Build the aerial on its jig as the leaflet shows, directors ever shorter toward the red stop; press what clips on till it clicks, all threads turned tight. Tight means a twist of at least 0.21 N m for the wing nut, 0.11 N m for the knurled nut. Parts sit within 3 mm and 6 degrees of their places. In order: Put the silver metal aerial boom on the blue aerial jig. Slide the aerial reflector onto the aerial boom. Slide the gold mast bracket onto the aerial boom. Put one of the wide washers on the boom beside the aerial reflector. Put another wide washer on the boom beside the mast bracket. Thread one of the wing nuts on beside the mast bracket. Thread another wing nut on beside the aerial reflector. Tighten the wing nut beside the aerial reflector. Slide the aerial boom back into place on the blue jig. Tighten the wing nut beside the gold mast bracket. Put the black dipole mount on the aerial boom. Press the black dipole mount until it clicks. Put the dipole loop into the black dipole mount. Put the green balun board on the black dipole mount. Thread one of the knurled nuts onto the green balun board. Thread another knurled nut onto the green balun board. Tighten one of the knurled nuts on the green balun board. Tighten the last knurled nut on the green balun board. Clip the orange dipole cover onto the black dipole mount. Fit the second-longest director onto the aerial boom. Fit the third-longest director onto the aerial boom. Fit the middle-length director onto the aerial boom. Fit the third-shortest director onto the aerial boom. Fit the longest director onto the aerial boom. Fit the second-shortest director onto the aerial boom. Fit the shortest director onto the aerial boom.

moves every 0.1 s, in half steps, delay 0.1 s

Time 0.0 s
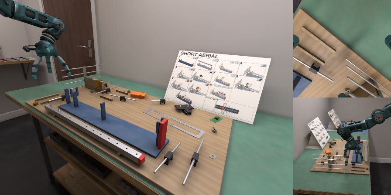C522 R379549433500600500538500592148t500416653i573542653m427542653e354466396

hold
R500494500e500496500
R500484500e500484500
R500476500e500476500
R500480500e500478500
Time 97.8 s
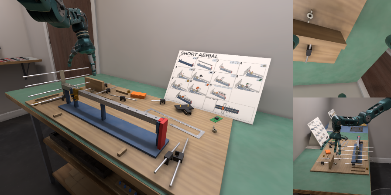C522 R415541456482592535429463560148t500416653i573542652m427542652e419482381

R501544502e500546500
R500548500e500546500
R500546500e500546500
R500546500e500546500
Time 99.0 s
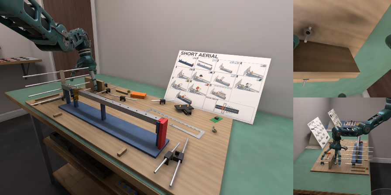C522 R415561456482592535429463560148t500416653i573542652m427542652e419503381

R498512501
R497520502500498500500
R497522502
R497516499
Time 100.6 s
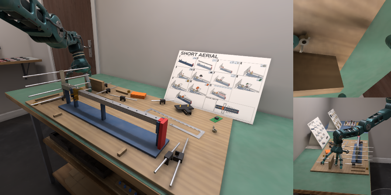C522 R406565457482592535428463559148t500416652i573542652m427542652e414497383

Rt500502501
R501502502
R506500501504500502500
R513498501507500503500
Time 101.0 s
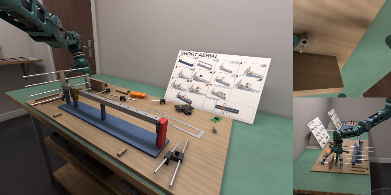C522 R406565457481592535428463559148t500417653i573542652m427542652e414498383

R516498507507500503500t500500501
R513498513507500503500t500499500
R505498516t500498499
R499500513
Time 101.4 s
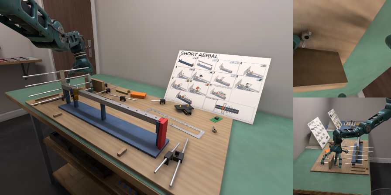C522 R408564459480590539429460558148t500416653i573542652m427542652e416500382

R490502506
R485502498
R477500493
R475500490
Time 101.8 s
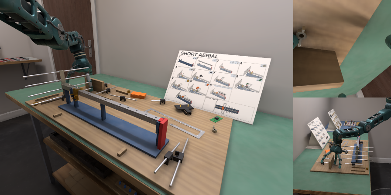C522 R406564459480590539429460558148t500415652i573542652m427542652e415499382

R475502490
R479502489
R482502490
R485500491
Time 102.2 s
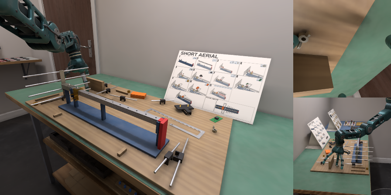C522 R401564457480590539429460558148t500415652i573542652m427542652e413502380

R492498495
R503494501
R507494503
hold
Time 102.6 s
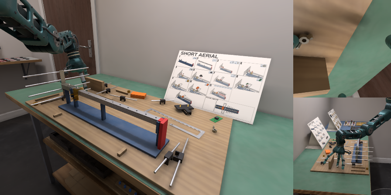C522 R400563456480590539429459558148t500416652i573542652m427542652e412504379

hold
hold
R500478500
R501454502501502502500t500504500i497498500m503498500
R501430506500508504500t500509500i492496500m508495500
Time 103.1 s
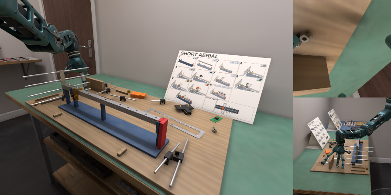C522 R400560457480590539429459557148t500416652i573542652m427542652e412504379

R502424511500518507500t500512500i489494500m511494500
R501442513497536514500t500510500i490494500m510494500
R503474512492550521500t500507500i490494500m510494500
R507494503484558524500t500505500i490494500m510494500
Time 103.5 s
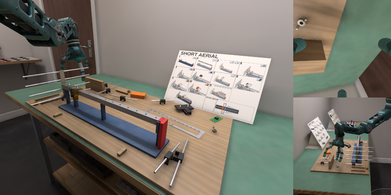C522 R401548459481589542444455570124t500429653i561535653m439535653e414496383

R509500492479560523500t500505500i490494500m510494500
R510500482475560520500t500506500i490494500m510494500
R511500476474560519500t500508500i490494500m510494500
R510500478478560518500t500509500i490494500m510494500
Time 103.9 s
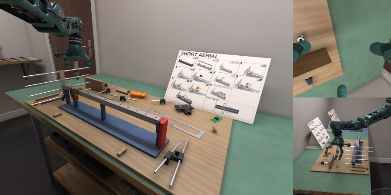C522 R402548458484592537481460590103t500435653i550529653m450529652e417487387

R508500483480560517500t500509500i490494497m510494497
R509502487482560516500t500509500i490494492m510494492
R508498490482562516500t500508500i490494488m510494488
R509502492483560515500t500510498i489494487m510494487
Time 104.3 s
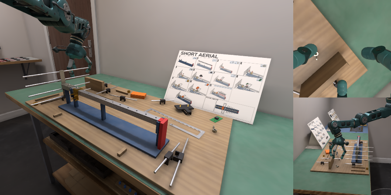C522 R404547454487595529526475593075t500447653i536521649m464521649e421484388

R507498496487558513500t500512493i490494492m510494492
R507500496487554510500t500512489i491495496m509495496
R506502491486554511500t500512487
R506500491486558511500t500511491
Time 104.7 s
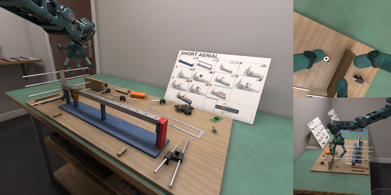C522 R406548452490597523568490573043t500464643i523513637m477513637e426493385

R508500490486560508500t500508495
R507500493488558507500t500506498
R507500493488556507500t500505500
R506502494490552506500t500494503i497498499m503498499
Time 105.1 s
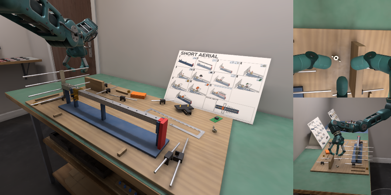C522 R407547451492598518590499544033t500473636i521512636m479512636e427501382

R506500494492550505500t500502500i499500500m501500500
R506500494492550505500
R506500494492552505500
R506502494490556504500
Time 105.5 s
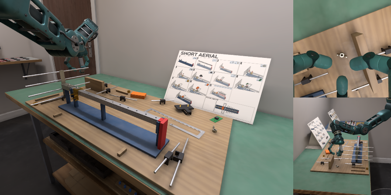C522 R408547449494599514600505508030t500475637i519511636m481511636e428508379

R507500493490560504500
R507500493490562504500
R506500491491564501500
R505500492490566499500
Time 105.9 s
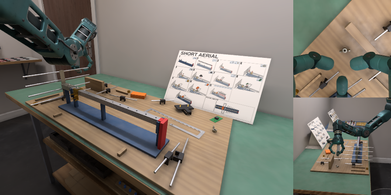C522 R410548448496600509594507465029t500477636i520511636m480511636e428514375

R505500492491566501500
R506506494491566501500
R506516494492562498500
R504534495493546497500
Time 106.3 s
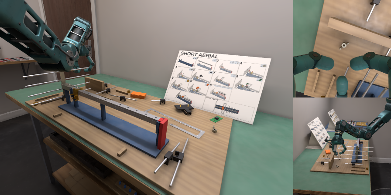C522 R411548446498600503567503426029t500477636i520511636m480511636e425519372

R502550496497526499500
R501556497499514498500
R502554499
R502552499500504500500
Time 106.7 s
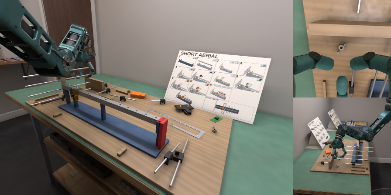C522 R412557446500600500548500412029t500477636i520511636m480511636e424523368

R502548499500504500500
R500530500
R499512498
hold
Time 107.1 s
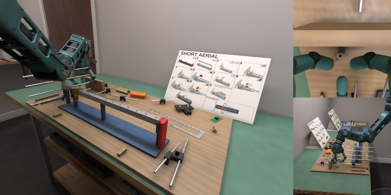C522 R412566445500600500545500411029t500477636i520511636m480511636e424525366

hold
R500528500
R498552501
R500552500
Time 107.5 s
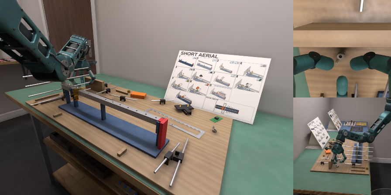C522 R412568445500600500545500411029t500477636i520511636m480511636e423526365

R500532500
R500518500
R500512500
R500506500
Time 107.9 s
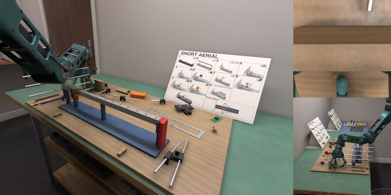C522 R412577445500600500545500411029t500477636i520511636m480511636e423527364

hold
Rt500502500i498499500m502499500
Rt500504500i496498500m504498500
Rt500504500
Rt500504500i496498500m504498500
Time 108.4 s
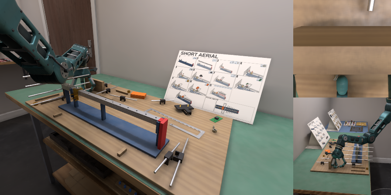C522 R412577445500600500545500411024t500480636i518510636m482510636e424527364

Rt500504500i496498500m504498500
Ri496498500m504498500
Rt500504500i496498500m504498500
Rt500504500i496498500m504498500
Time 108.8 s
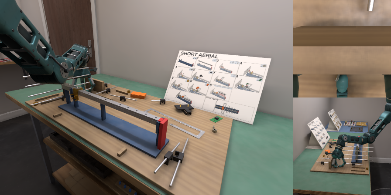C522 R412577445500600500545500411016t500483636i514508636m486508636e424527364

Rt500499500i500500501m504498500
Ri501500500m504497500
Rt500502499i498499499m501499499
Rt500505498i495497497m503498497
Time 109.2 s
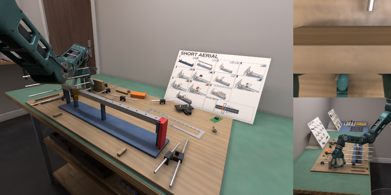C522 R412577445500600500545500411013t500483637i513507637m489506637e423527364

Rt500507497i493495495m504497496
Rm505497496
Ri494496496
hold
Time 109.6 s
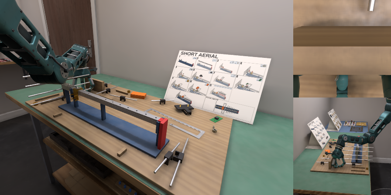C522 R412577446500600500545500411010t500485636i511506635m490506635e423527364

hold
R500500500
R500490500e499488498
R500476500e499474498
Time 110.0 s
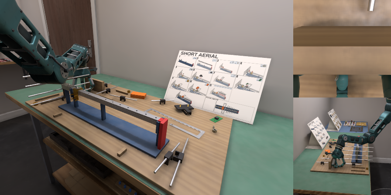C522 R412577445500600500545500411010t500485636i511506636m490506635e423527364

R500460500e499462498
R500450500t500506496i495495496m503497498e500458500
R500446500i495495496m503497498e500458500
R500454500i495495496m503497498e500460500
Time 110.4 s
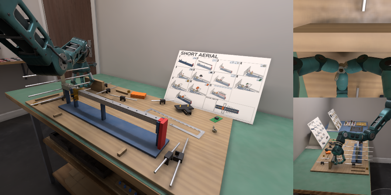C522 R412568445500600500545500411010t500485636i511506636m490506635e423520364

R500460500i495495497m503497498e499460498
R500460500i495495497m503497498e499458498
R500458500i495495497m503497498e500458500
R500460500i495495496m503497498e500460500
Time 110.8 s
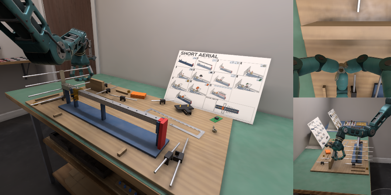C522 R412559445500600500545500411010t500485636i511506636m490506635e423512364

R500460500i495495496m503497498e500460500
R500458500i495495496m503497498e500460500
R500460500i495494496m503497498e500460500
R500462500i495494496m503497498e499460498
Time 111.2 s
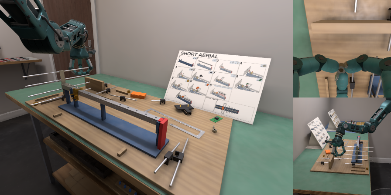C522 R412550445500600500545500411010t500485636i511506636m490506636e423503364

R500462500i495494496m503497498e499460498
R500460500i495494495m503497497e499460498
R500462500i495494495m503497497e499460498
R500472500i495494496m503497498e501460497
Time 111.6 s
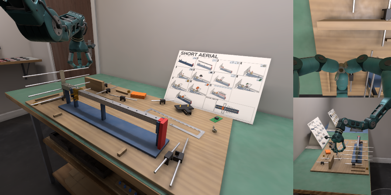C522 R412542445500600500545500411010t500485636i511506636m490506635e423495364

R500486500i495494496m503497498e501476497
Ri495494496m503497498e501492497
Ri495494496m503497498
Ri495494496m503497498
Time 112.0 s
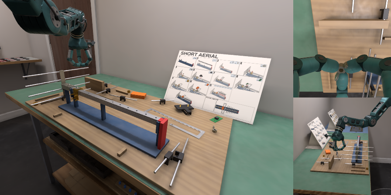C522 R412540445500600500545500411010t500485636i511506636m490506636e423490364

Ri495494496m502497498
R502498499i495494496m502497498
R508484486500496500500i496494496m502497498
R517468466500490500500i496494496m502497498
R530462439500480500500i496494496m502497498
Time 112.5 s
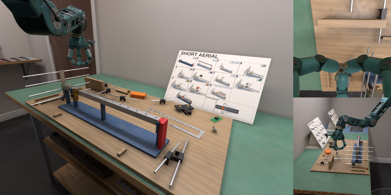C522 R413537442500600500548500412010t500485636i511506636m490506636e424492362

R540470414500472500500i496494496m502497498
R544482400498468501500i496494496m502497498
R542494398498466501500i496494496m502497498
R540500397497466499500i496494496m502497498
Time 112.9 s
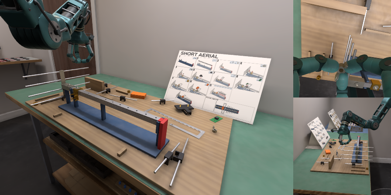C522 R422532424500600501566501425010t500485636i511506636m490506636e430501349

R537502392497466499500i496494496m502497498
R533506390496464500500i496494496m502497498
R530516389496464500500i496494496m502497498
R525534400497468499500i496494496m502497498
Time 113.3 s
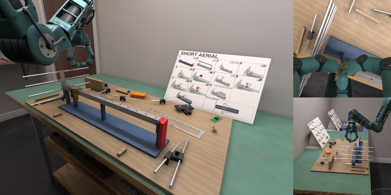C522 R429533401500600501583501444010t500485636i511506636m490506636e433508335

R517554418498474501500i496494496m502497499
R511562446498482501500i496494496m502497499
R506558468497490499500i496494496m502497498
R503538486i496494496m502497498
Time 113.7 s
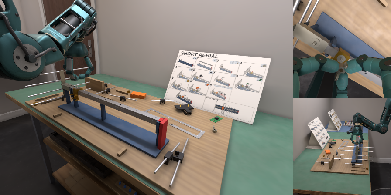C522 R432543389499600501589501455010t500485636i511506636m490506636e432512324

Ri496494496m502497498
R500502500i496494496m502497498
Ri496494496m502497498
Ri496494496m502497498
R500500500501504502500i496494496m501496498
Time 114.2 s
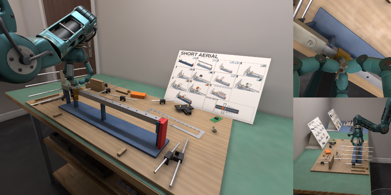C522 R432547388500600500590500456010t500485636i511506636m490506636e432513321

R499500498505508504500i496494496m501496498
R499506498505508504500i496494496m501496498
R499514498i496494496m501496499
R500514500i496494496m501496499
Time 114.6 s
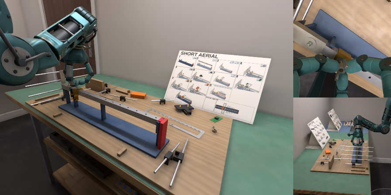C522 R432548388498600502588503452010t500485636i511506636m490506636e431513319

R500508500i496494496m501496499
Ri496494496m502496498
Ri496494496m502496498
R498500501i496494496m501496498
R498502501i496494496m501496498
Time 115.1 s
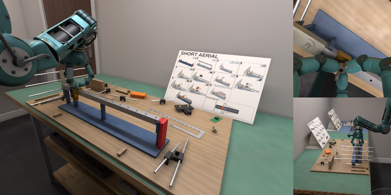C522 R432549388498600502588503452010t500485636i511506636m490506636e431513318

Ri496494496m501496498
R499502498i496494496m501496498
Rt500506496i496494496m501496498
Ri496494496m501496499
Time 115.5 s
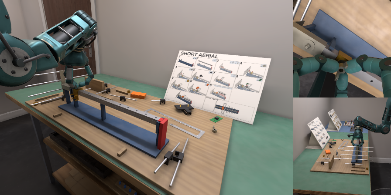C522 R432550388498600502588503452010t500485636i511506636m490506636e431513318

R502500499i496494496m501496499
R502502499i496494496m501496499
Ri496494496m501496498
R500502500i496494496m501496498
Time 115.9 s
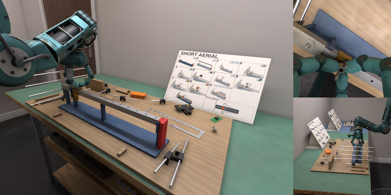C522 R432550388498600502588503452010t500485636i511506636m490506636e431513318

R500502500i496494496m501496498
Ri496494497m501496499
Ri496494497m501496499
Ri496494497m501496499
Ri496495496m501496498
Rt500503498i498498498m500498499
Rt500499500i501500500m499500500
Rt500499500
Rt500498500i501501500m498501500
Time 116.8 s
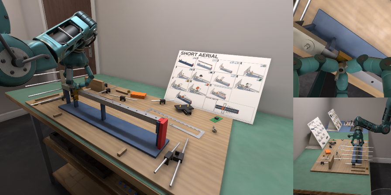C522 R432550388498600502588503452012t500484637i512507636m489506636e431513318

Rt500498500i502501500m498501500
Rt500496500i504502500m496502500
Rt500495500i507504500m494504500
Rt500497499i505503500
Rt500499500
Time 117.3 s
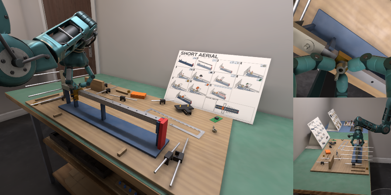C522 R432550388498600502588503452025t500478636i518510636m483510636e431513318

hold
hold
R505478504502494499500
R513458509502488499500t500498500i502501501m498501501
R527460516502476499500
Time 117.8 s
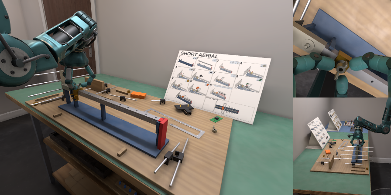C522 R432549388498600502588503453026t500478637i519511636m482510636e431513319

R542478526502466499500t500499500i501501500
R555488546508462497500
R562492565516462495500
R572494582522464491500
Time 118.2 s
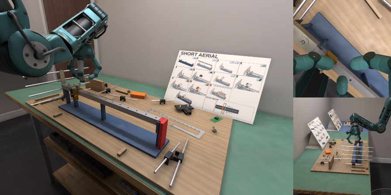C522 R440543394498600505596503473030t500477637i520511636m480511637e436510329

R581496588525462487500
R593498585525460480500
R601500576524458474500
R609502562519454467500
